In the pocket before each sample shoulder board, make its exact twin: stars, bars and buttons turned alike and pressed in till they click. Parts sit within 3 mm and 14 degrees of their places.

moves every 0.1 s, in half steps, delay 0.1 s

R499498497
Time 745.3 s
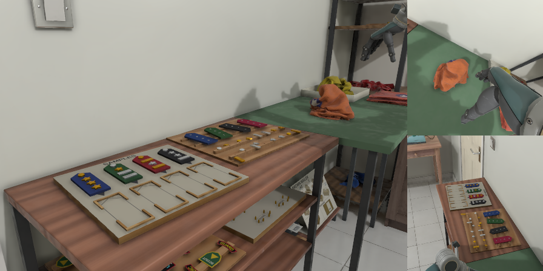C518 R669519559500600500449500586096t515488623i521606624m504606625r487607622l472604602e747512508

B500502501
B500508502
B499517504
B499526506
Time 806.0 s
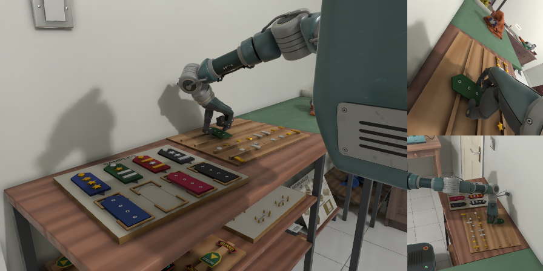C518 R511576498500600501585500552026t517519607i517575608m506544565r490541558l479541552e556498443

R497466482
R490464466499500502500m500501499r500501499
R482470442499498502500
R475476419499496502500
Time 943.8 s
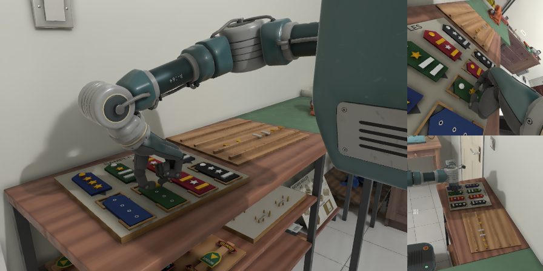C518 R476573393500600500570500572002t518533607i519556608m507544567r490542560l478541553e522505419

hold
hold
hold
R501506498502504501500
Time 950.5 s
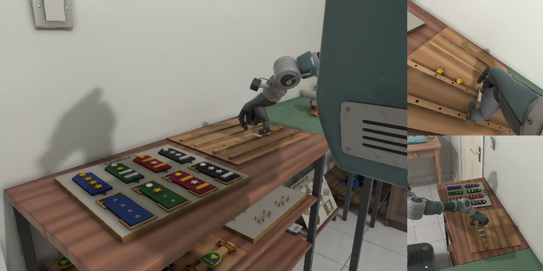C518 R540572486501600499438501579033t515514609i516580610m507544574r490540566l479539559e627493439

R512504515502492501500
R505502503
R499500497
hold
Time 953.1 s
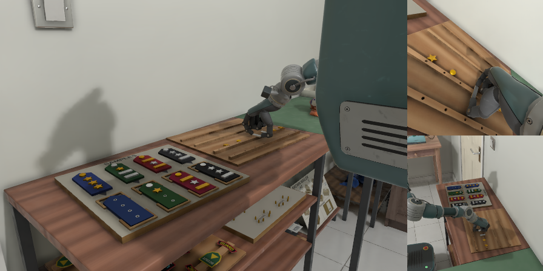C518 R543577491500600500431500572019t517523606i517569608m507544574r490540566l479539559e628495439

Rt501503500i500500499
Rt501500500i500499500
Rt500502499i500497499
Rt500504498i501494498m500500497r500500497l500500497
Rt500503499i501495498l501500497
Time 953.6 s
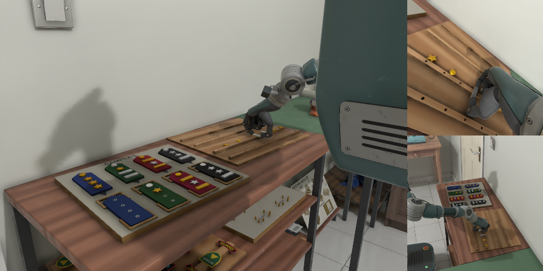C518 R543577491500600500431500572017t517524606i517568608m507544574r490540566l479539559e628495439

Rt500504499m500500497r500500497
R499496497i501494498m500500497r500500497l501501498
R499490497t500505498i501493497m500500497l500500498
R499482494t500506497i501492497m500500497r500500497l500500498
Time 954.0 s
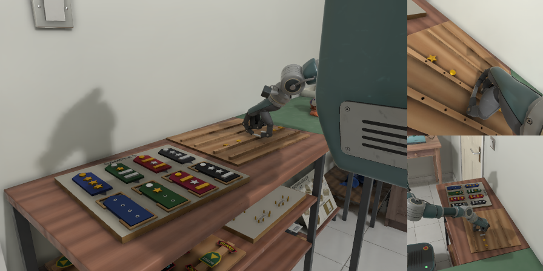C518 R543577491500600500431500572017t517524607i517568608m507544570r490540562l479539556e628495439

R496478491500502500500m500500497r500501497l500501498
R489476479500508500500
R478476463500514500500m500500497r500501498l500501498
R466480444500522500500
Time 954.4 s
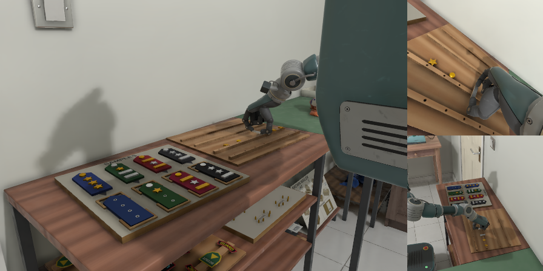C518 R542573489500600500433500574017t517524607i517568608m507544566r490541559l478541553e629494438

R456486431501530498500m500501497r500501498l500501498
R450492420501536498500
R446496415500538500500
R447500411500538500500r500501499e430494530
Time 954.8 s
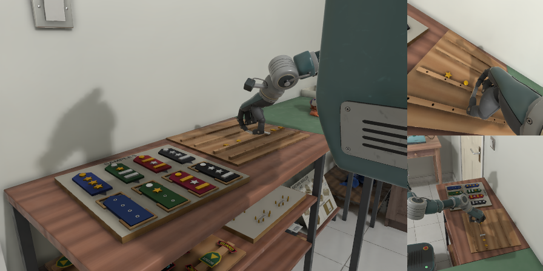C518 R533570474500600500452500588018t517524607i517568608m507545563r490542557l478542551e621494442

R446500413500538500500e413494531
R446498413500538500500e402492529
R447498414500538500500
R449498412500540500500
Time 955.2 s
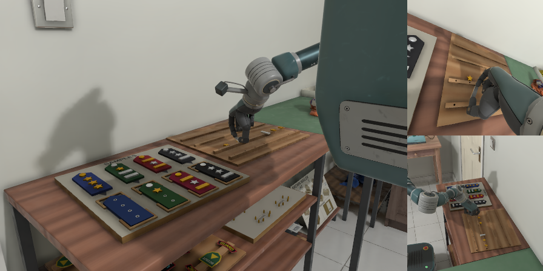C518 R523570458500600500474500596018t517524607i517568608m507545563r490542556l478542551e607493447

R449500412498540499500
R446500413498538499500
R446500413500538500500
R446500413501538498500e377514483
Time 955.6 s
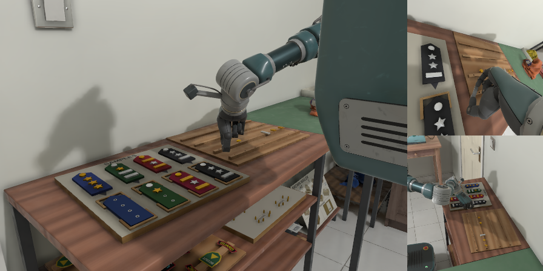C518 R512570441500600500501500600018t517524607i517568608m507545563r490542556l478542551e582495449

R447498414501538498500
R447498414500538500500
R449500412500538500500
R447502414500538500500
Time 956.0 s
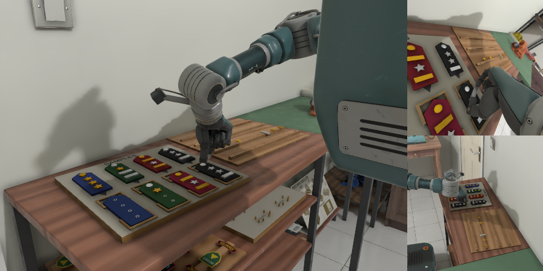C518 R501570423500600500529500596018t517524607i517568608m507545563r490542556l478542551e557499444

R447502414500538500500
R447506414500538500500
R446508415500538500500
R452508421500534500500e405426425
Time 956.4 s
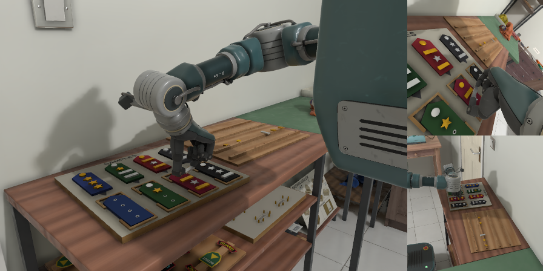C518 R490571405500600501554499584018t517524607i517568608m507545563r490542556l478542551e537506432

R459508433500530500500e425438435
R468502452501524503500e463502461
R482508465497514501500e487554480
R491504485499506502500e496538491
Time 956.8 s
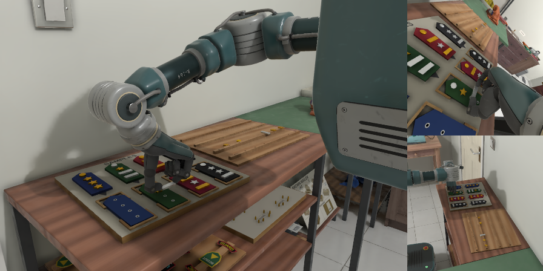C518 R481573390501600501571499571018t517524607i517568608m507545563r490542556l478542551e523502420

R499502494500502500500
R501500498
Re503506502
hold
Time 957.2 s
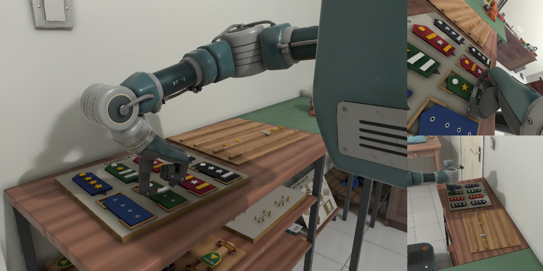C518 R480573389501600500573499568018t517524607i517568608m507545563r490542556l478542551e522507418

hold
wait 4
R503500499
hold
hold
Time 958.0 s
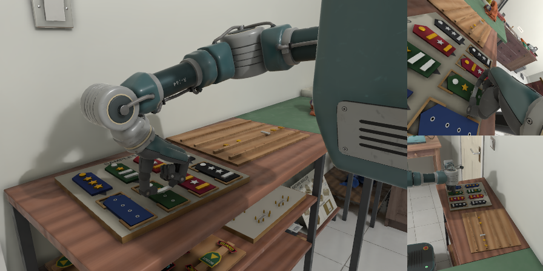C518 R480574389500600500573500569018t517524607i517568608m507545563r490542556l478542551e523507419

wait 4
R502504501
R503508502
R503510502
R501510498
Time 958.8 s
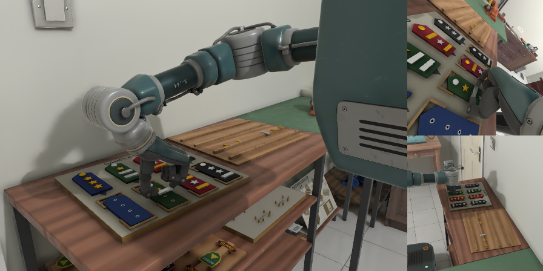C518 R480575390501600500573500569018t517524607i517568608m507545563r490542556l478542551e523508419

R501508498
hold
R501500498
hold
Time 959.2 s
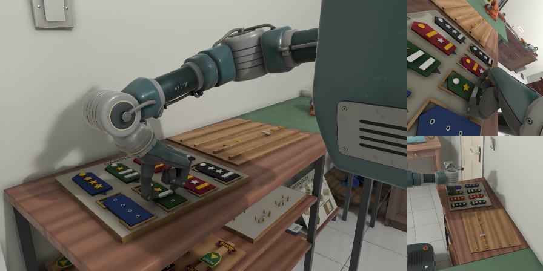C518 R480576390501600500573500569018t517524607i517568608m507545563r490542556l478542551e523509419

Rt500505498i501494498
Rt500502499i500498499
R501500498t500499500i500501500
Rt500498500
Rt500497500i500502500
Rt499496500i499505500m500499503r500499502l500499501
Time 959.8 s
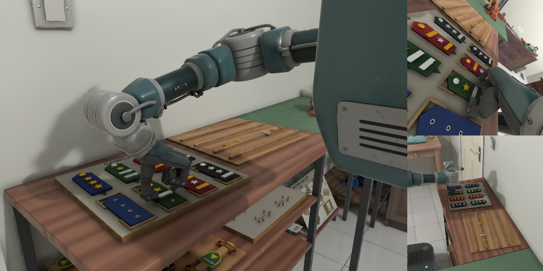C518 R480576390501600500573500569019t517523607i517569608m507545563r490542556l478542551e523509419

Rt499498500m500499507r500497503l500500503
Rm500498507r500499506l500499504
Rm500499507r500499504
Rm500500505r500500503l501498505
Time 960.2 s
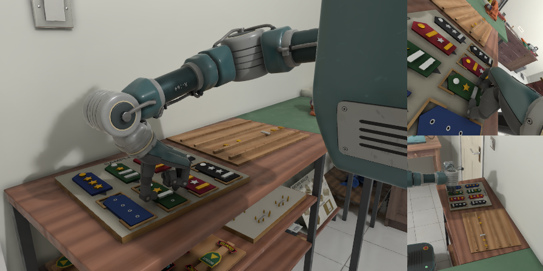C518 R480576390501600500573500569023t516520607i516573608m507543569r490540561l478541554e523509419

R501496498r500500502
R501490498r500500502
R498484496498500503500r500500502l500500502
R484488481490500513500r500500502
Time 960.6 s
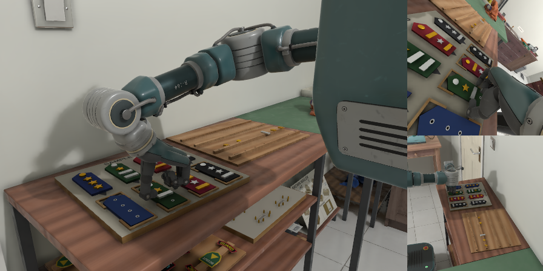C518 R480574389500600500573501569023t516520607i516574608m507543574r490540564l479539559e523508419

R471494468483500520500m500500501r500500502
R476508474485500517500
R491522488
R499530497
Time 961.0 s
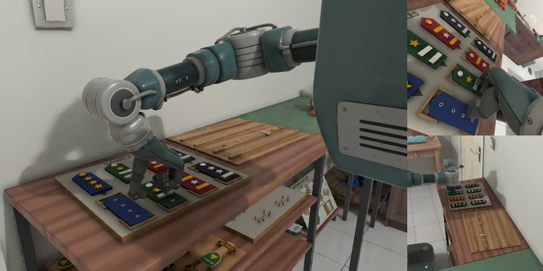C518 R475575385490599491572514568023t516520607i516573607m507543574r490540566l478539560e524508420

R499536497e503534495
R498534496
Ri499503506
hold
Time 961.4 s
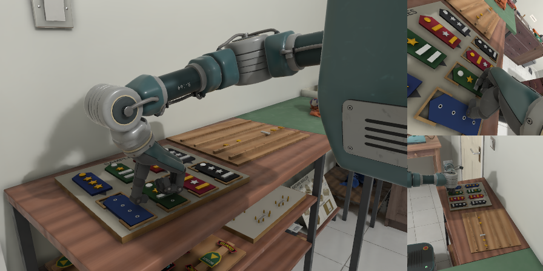C518 R476577385490599493572512568022t516520607i518570602m507543574r490540566l478539560e524512419

Ri498505509
R496522495t500497500i498509509
R496504495t499494502i496515511
R496488495t499494502i496517511
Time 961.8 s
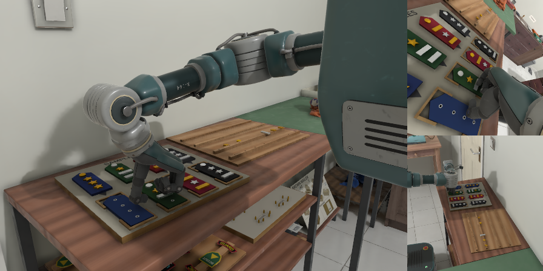C518 R476576385490599493572512568024t516519607i517571604m507543574r490540566l478539560e524511419

R499486497i497516508
R506490499i498514504
R508490502
R510486506498498499500e505478510
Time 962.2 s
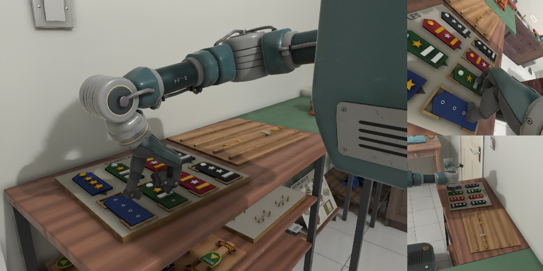C518 R475573384490599491572513568035t515514609i514585613m507543574r490540566l478539560e524510419

R516482519500492500500i500500499e510462518
R526482535500484500500i501493497e522446530
R540486557501476498500i501491496e537426544
R551490574501470498500e552422549
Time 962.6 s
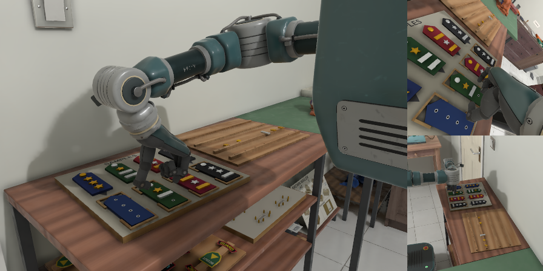C518 R479570390491599490566513574035t515514609i515584612m507543574r490540566l478539560e527503423

R560492586504466498500
R564496591504464498500i500499500
R564498594504462498500
R564500594502462497500
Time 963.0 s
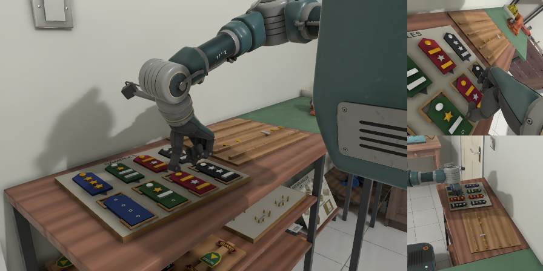C518 R491569409494599490546511588033t515514609i515580610m507543574r490540566l478539560e540490435

R563500593503462499500
R562500590503462499500
R562500590504462500500e617494532
R562500590506464499500
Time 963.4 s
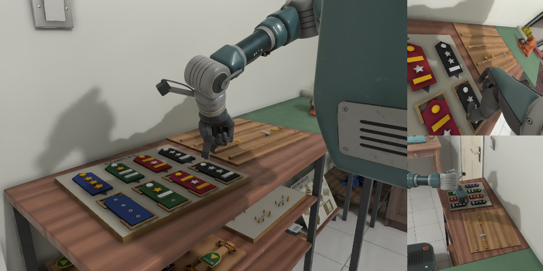C518 R506569431498600491517509598033t515514609i515580610m507543574r490540566l478539560e569486446

R564500591506464499500
R564498591504462500500
R564498591504462500500
R564498591504462500500e630522486
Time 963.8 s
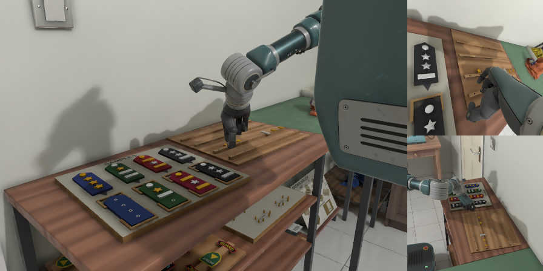C518 R518569448500600494494506600033t515514609i515580610m507543574r490540566l478539560e589485448

R561500592504462500500e629528478
R563500593503462502500e622534469
R563500593503462502500e601532466
R566504592504462500500
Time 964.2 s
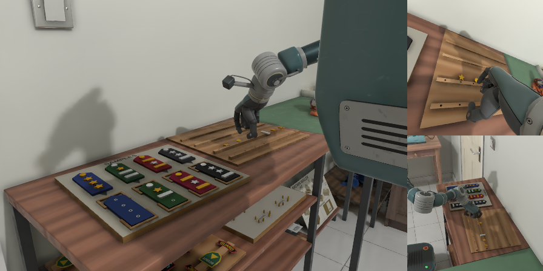C518 R533569471501600496464504593033t515514609i515580610m507543574r490540566l478539560e620491442

R564510591504462500500
R562510590503462502500
R557512582503466502500
R550512571505470503500
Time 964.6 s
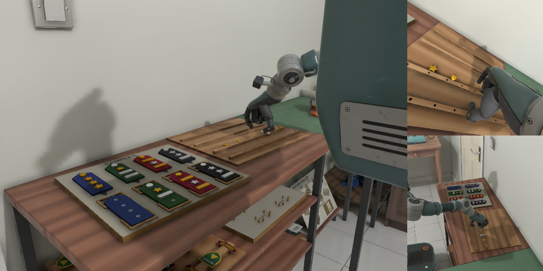C518 R544571488501600498443502582033t515514609i515580610m507543574r490540566l478539560e629494438

R536512553503478502500
R524508534503486502500
R511504516502492501500
R505502503
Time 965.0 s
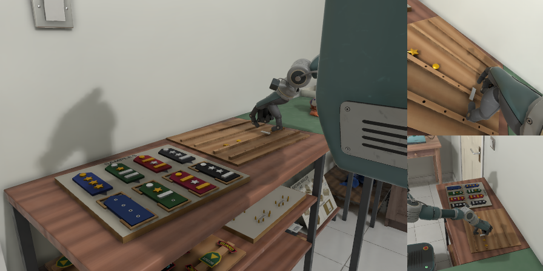C518 R551574498499600500432500573033t515514609i515580610m507543574r490540566l478539560e631495437

hold
hold
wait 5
R499498494
hold
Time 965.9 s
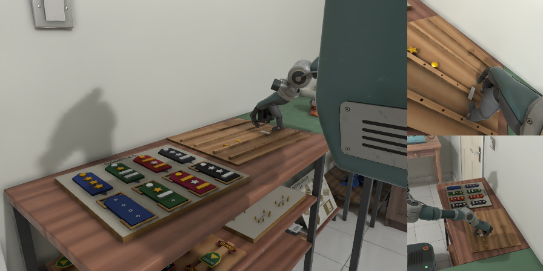C518 R552574499499600500432500573033t515514609i515580610m507543574r490540566l478539560e632495437

hold
hold
R499496497
R499496497501500498500
hold
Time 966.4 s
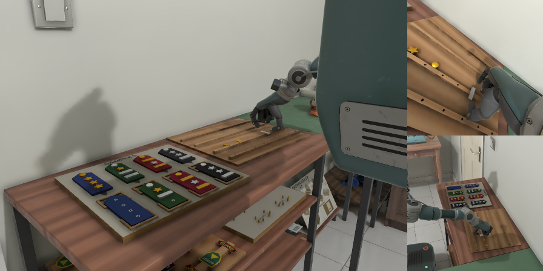C518 R552574499500600500432500573033t515514609i515580610m507543574r490540566l478539560e632495437

hold
R498500496
hold
hold
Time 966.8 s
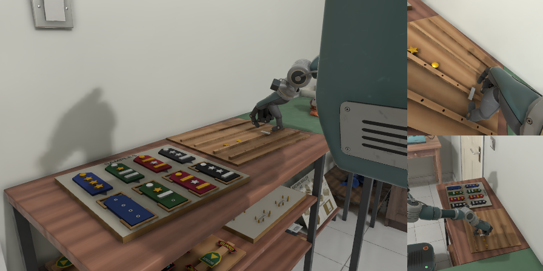C518 R551574499500600500432500573033t515514609i515580610m507543574r490540566l478539560e631495437

hold
R500508496t501505498i501495498
R499518494
R499520494
R500514496t501502499i501496499
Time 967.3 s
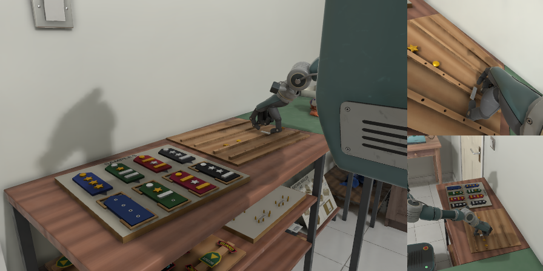C518 R551576498500600500432500573027t516518607i516575608m507543574r490540566l478539560e631495437

Rt501504500i501495500
Ri501495500
R499498497t500503500i500495500
Ri500495500
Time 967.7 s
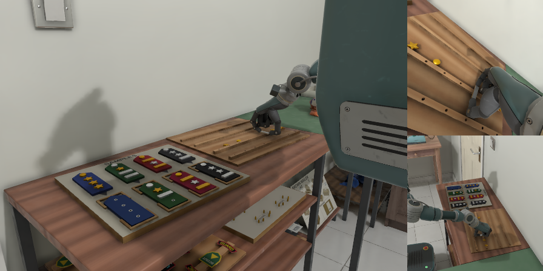C518 R551578498500600500432500573020t517522607i517570608m507543574r490540566l478539560e630496437

Rt500502499i500495500
Rt500501500i500499500
Rt500501499i500498499m500500499l501500499
Rt500503499i501497498m500500497r500501498l501500498
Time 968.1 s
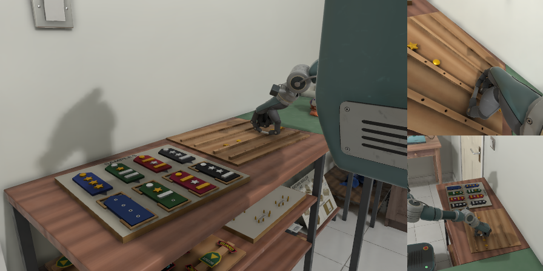C518 R551578498500600500432500573018t517523607i517568608m507543574r490540566l478539560e630496437

Rr500500497l501500497
Rt500504499i501495498m500500497
Rt500504499i501494498m500500497r500500497l500500498
R499496497t500505499i501493498m500500497r500500497l500500498
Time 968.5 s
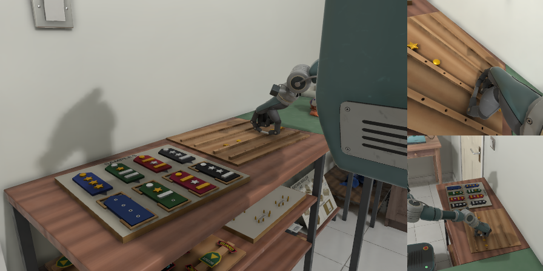C518 R551577498500600500432500573017t517524607i517568608m507544571r490540563l479539557e630496437

R500490496t500505498i501492497m500500497l500500498
R499482494t500506497m500500497r500500497l500501498
R495476490500502500500
R487474475500508500500m500500497r500501497l500501498
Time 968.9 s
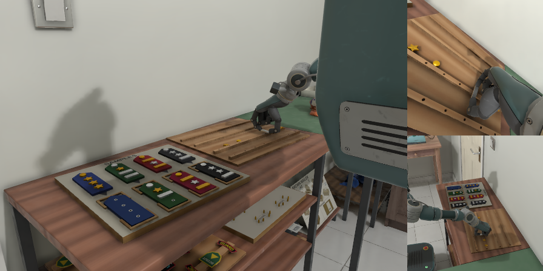C518 R551575498500600500432500573017t517524607i517568608m507544567r491540560l479540554e631496437

R477476460500514500500
R465482439500522500500
R455486421500530500500m500501498r499501499l500501498
R448492409500536500500
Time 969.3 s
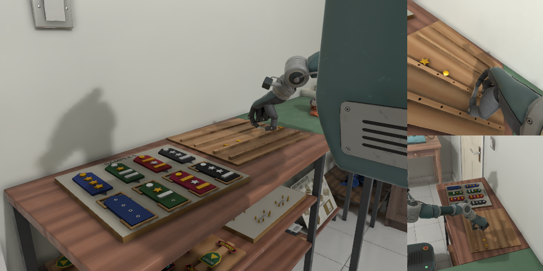C518 R546571489500600500441500581017t517524607i517568608m507544565r491541557l479541553e632495436

R445496405500538500500e458492523
R444498404500538500500m500501499r500501499e443490531
R442498403500538500500e427490535
R444500400500538500500
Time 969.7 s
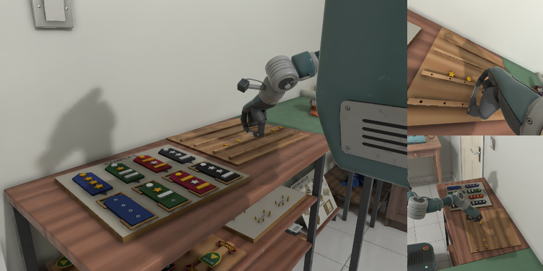C518 R534570470500600500465500594018t517524607i517568608m507545563r490542556l478542551e624494441

R445500403500538500500
R445498403498538499500
R445500403498540499500e376506522
R445500403498540499500e366508512
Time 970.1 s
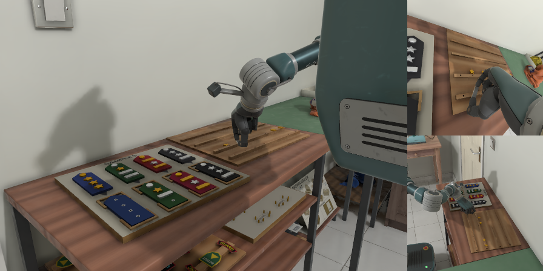C518 R523570450500600500491500600018t517524607i517568608m507545562r490542556l478542551e603494448

R444498404500538500500
R445498403500538500500
R445500403500538500500
R445500403498538499500
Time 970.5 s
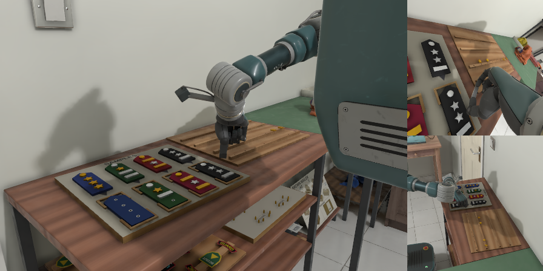C518 R511570430499600500519500598018t517524607i517568608m507545562r490542556l478542551e575497448

R444500404498538499500
R444500404500538500500
R445502403501538498500e371456435
R445506403500538500500e380454428
